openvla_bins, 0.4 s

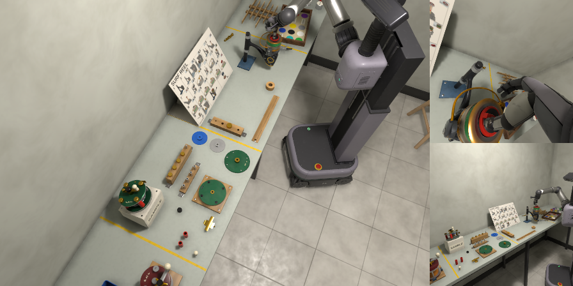R 284 -565 1765, 0 49 87, -33 -82 47, 52, tips 9 4 104, 20 69 105, 5 69 105, -8 34 56. Base. Camera 1515, 0 -50 -87

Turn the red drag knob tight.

138 116 135 128 128 128 124 130 131 128 128 128 128 128 128 128 128 128 128 128 128 128
